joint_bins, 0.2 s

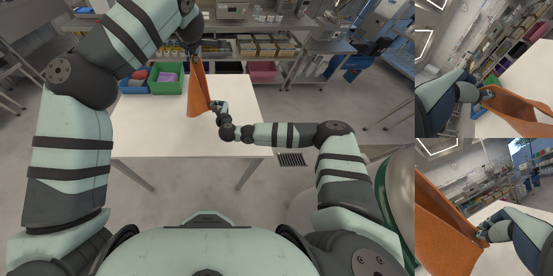R joints 87 31 69 107 -12 68 -4, 616 -21 968, 68 69 -25, 71 -70 -1, 0, tips 12 32 106, 18 42 106, 2 42 106, -11 38 103. L joints 119 4 94 55 83 24 -36, 650 47 1149, 26 4 -97, -96 -12 -26, 0, tips 18 -34 106, 13 -46 106, 3 -41 105, -11 -38 102. Torso joints 689. Base. Head 0 56. Camera 127 -1 1409, 56 0 -83, 0 -100 0

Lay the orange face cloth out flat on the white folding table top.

128 128 128 128 128 128 128 0 128 128 128 128 128 128 128 128 128 128 128 128 128 128 128 128 128 128 128 2 128 128 128 128 128 128 128 128 128 128 128 128 128 128 128 128 128 128
